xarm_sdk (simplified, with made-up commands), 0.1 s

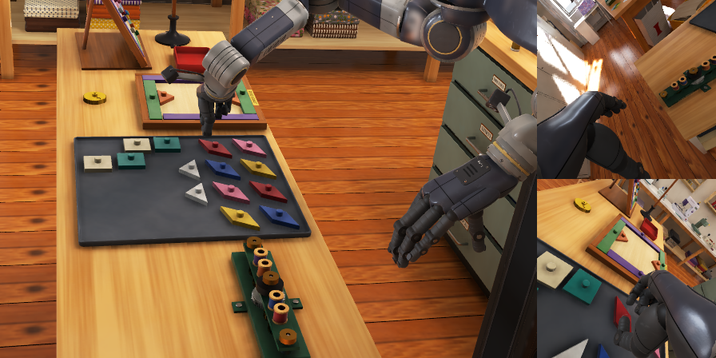R 514 -374 62, -1 -6 -100, -6 -100 6, 9, tips 17 30 106, 17 64 108, 7 43 74, -10 40 66, -21 39 59. L 335 347 251, 0 0 -100, -100 0 0, 96, tips 15 12 123, 21 -106 124, 4 -106 125, -13 -107 122, -28 -104 102. Base. Camera 812 1149 827, -25 -84 -49, -97 23 10
right.set_servo_cartesian([513.7, -374.4, 62.4, 176.4, 0.2, -3.7])
right.set_gripper_position(80)
right.move_thumb(17.5, 29.7, 106.0)
right.move_index(17.5, 64.5, 108.3)
right.move_middle(6.7, 43.1, 73.7)
right.move_ring(-9.9, 40.2, 65.9)
right.move_little(-21.3, 39.3, 59.2)
left.set_servo_cartesian([335.5, 347.4, 251.3, 179.8, -0.1, -90.0])
left.set_gripper_position(850)
left.move_thumb(15.0, 12.0, 123.1)
left.move_index(21.1, -105.7, 124.2)
left.move_middle(4.0, -106.2, 125.3)
left.move_ring(-12.6, -106.9, 121.5)
left.move_little(-28.2, -104.4, 102.2)
base.move(0.0, 0.0, 0.0)

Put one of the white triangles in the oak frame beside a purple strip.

right.set_servo_cartesian([534.3, -327.7, 59.8, 176.4, 0.3, -10.7])
right.set_gripper_position(84)
right.move_thumb(17.4, 29.7, 105.9)
right.move_index(17.7, 63.6, 108.1)
right.move_middle(6.7, 43.2, 73.8)
right.move_ring(-9.9, 40.1, 65.7)
right.move_little(-21.0, 39.2, 59.3)
left.set_servo_cartesian([335.3, 347.3, 251.3, 179.9, -0.1, -90.0])
